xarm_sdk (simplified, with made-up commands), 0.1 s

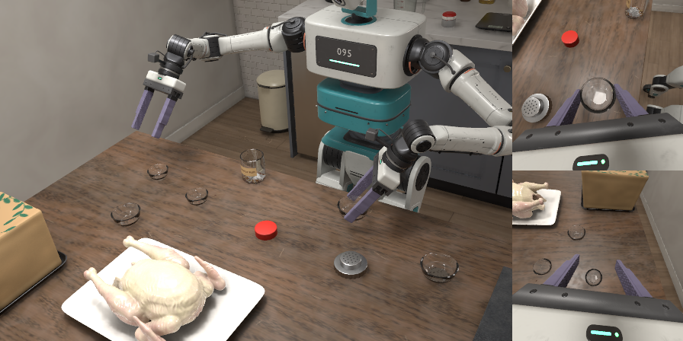R 605 -387 173, 67 -3 -74, -5 -100 -1, 88. L 459 216 47, 26 -51 -82, -89 -46 0, 80. Base. Camera 1397 788 892, -61 -58 -55, -64 76 -10
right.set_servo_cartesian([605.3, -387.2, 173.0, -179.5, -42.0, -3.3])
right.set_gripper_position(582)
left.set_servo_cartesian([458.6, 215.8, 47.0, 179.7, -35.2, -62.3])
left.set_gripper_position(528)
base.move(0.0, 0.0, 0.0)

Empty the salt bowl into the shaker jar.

right.set_servo_cartesian([605.3, -387.1, 173.1, -179.6, -42.1, -3.3])
left.set_servo_cartesian([458.8, 215.8, 34.2, 179.7, -35.3, -62.3])
left.set_gripper_position(688)
base.move(-0.3, 0.0, 0.0)
